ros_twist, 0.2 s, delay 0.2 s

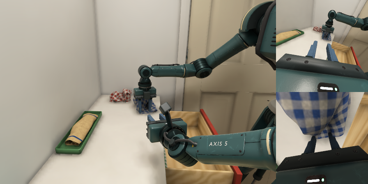R 550 -247 798, -1 0 -100, -94 -34 1, 42. L 487 85 918, 34 -94 -8, -94 -35 0, 32. Base. Camera 481 665 1208, 11 -94 -32, -99 -11 0

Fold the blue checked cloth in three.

right_twist: {linear: {x: 0.000, y: 0.000, z: -0.026}, angular: {x: 0.00, y: 0.00, z: 0.00}}
right_gripper: {position: 0.042}
left_twist: {linear: {x: 0.000, y: 0.000, z: 0.000}, angular: {x: 0.00, y: 0.00, z: 0.00}}
left_gripper: {position: 0.032}
cmd_vel: {linear: {x: 0.000, y: 0.000}, angular: {z: 0.00}}
